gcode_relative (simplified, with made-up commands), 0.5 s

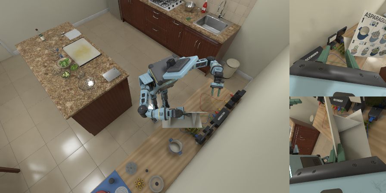R 505 -87 374, -6 67 -74, 79 -42 -45, 3. L 503 302 389, 65 -54 -53, -64 -77 -1, 48. Base. Camera 842 -690 1643, -46 24 -85, 48 88 -2

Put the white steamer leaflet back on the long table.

T1 G91 G1 X0.0 Y0.0 Z0.0 A0.0 B0.0 C0.0 S0.0
M100 (base) -12.7 28.4 6.4
